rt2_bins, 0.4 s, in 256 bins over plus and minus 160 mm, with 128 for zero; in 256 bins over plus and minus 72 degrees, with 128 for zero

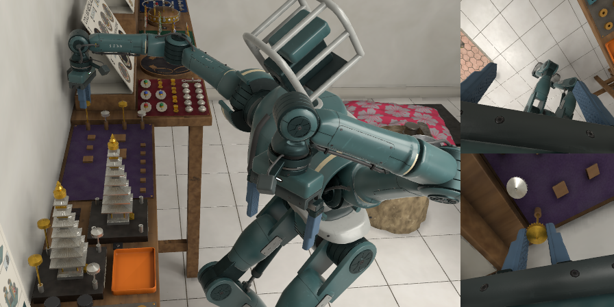R 444 -608 103, 0 0 -100, 57 82 0, 26. L 323 382 337, 2 3 -100, 37 -93 -2, 110. Base. Camera 729 939 923, -40 -74 -55, -90 44 6

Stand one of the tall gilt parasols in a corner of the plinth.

0 129 135 156 128 128 129 255 128 128 128 128 128 128 0 128 128 128
